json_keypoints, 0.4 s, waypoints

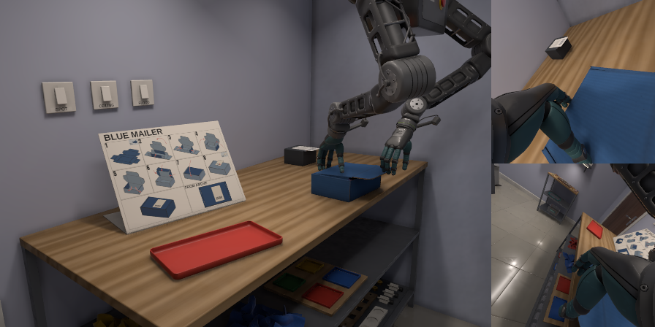R -9 -28 880, 1 0 -100, 18 98 0, 70, tips 15 5 125, 21 90 125, 4 90 125, -12 90 122. L 198 31 863, -12 10 -99, -80 58 16, 96, tips 15 13 123, 21 -106 124, 4 -106 125, -13 -107 122. Base. Camera -392 1246 1194, 62 -75 -23, -77 -63 -2
{"right": {"points": [-10.1, -28.2, 999.8, -17.2, -72.5, 879.8, -1.4, 15.8, 879.8], "thumb": [15.1, 4.8, 124.5], "index": [21.2, 89.5, 125.5], "middle": [3.9, 89.6, 125.0], "ring": [-12.3, 90.1, 121.6]}, "left": {"points": [212.8, 19.4, 981.4, 152.0, 65.4, 872.0, 244.4, -2.4, 853.7], "thumb": [14.7, 12.6, 122.9], "index": [20.8, -106.3, 124.0], "middle": [3.7, -105.9, 125.2], "ring": [-12.6, -107.0, 121.6]}, "base": [0.0, 0.0, 0.000]}

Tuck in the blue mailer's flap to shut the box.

{"right": {"points": [-13.9, -26.3, 958.8, -16.8, -71.5, 839.0, -1.1, 16.7, 838.9], "thumb": [15.1, 4.7, 124.5], "index": [21.3, 89.7, 125.5], "middle": [3.9, 89.7, 125.0]}, "left": {"points": [211.4, 20.1, 980.2, 150.8, 65.9, 870.8, 243.0, -2.0, 852.6], "thumb": [15.6, 11.9, 123.4], "index": [21.1, -105.6, 124.4], "middle": [3.7, -106.1, 125.2], "ring": [-12.6, -106.3, 121.7]}, "base": [0.0, 0.2, 0.000]}
